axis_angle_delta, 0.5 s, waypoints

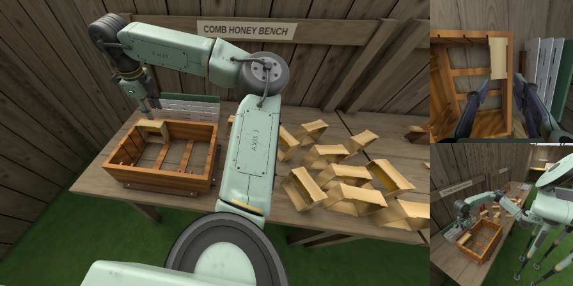R 651 311 190, 17 1 -98, 98 -3 17, 47. Base. Head 8 49. Camera 233 11 519, 65 9 -75, 14 -99 0

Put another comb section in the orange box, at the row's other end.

position: 4.7 -18.2 0.2; rotation: 0.05 0.60 -0.80 8.8; gripper: 5.9
base: 0.0 0.0 0.0
